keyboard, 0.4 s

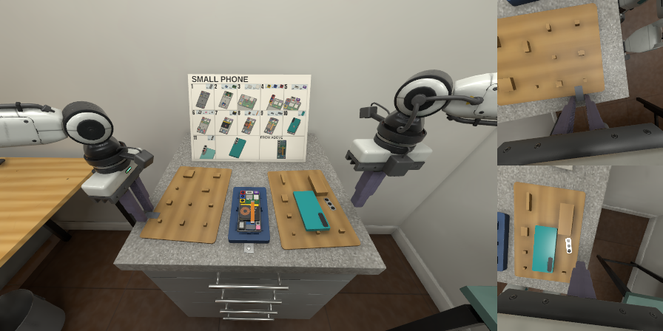R 272 352 282, 0 100 -1, 100 0 4, 0. L -278 400 283, 0 100 0, -8 0 -100, 24. Base. Head 0 40. Camera 418, 0 64 76, 100 0 0

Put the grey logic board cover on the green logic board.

L> f1 x7
